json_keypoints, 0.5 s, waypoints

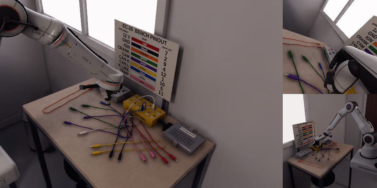R 686 12 81, 15 12 -98, 65 74 19, 4, tips 24 48 155, 25 86 157, 9 62 105, -14 57 94, -31 56 85. Base. Camera 54 -709 778, 64 52 -57, 66 -75 6
{"arm": {"points": [667.7, -2.2, 199.1, 678.1, 3.5, 79.1, 693.7, 21.2, 83.7], "thumb": [24.2, 48.3, 154.8], "index": [25.1, 85.6, 156.7], "middle": [8.8, 61.6, 104.9], "ring": [-14.2, 56.6, 93.9], "little": [-30.6, 55.9, 84.6]}, "base": [0.0, 0.0, 0.000]}

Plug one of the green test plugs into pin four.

{"arm": {"points": [657.3, 85.7, 162.4, 625.3, 108.8, 48.5, 644.6, 122.7, 48.3], "thumb": [24.0, 48.1, 154.9], "index": [25.1, 85.1, 156.6], "middle": [8.9, 61.6, 105.1], "ring": [-14.3, 56.6, 93.9], "little": [-30.4, 56.0, 83.9]}}
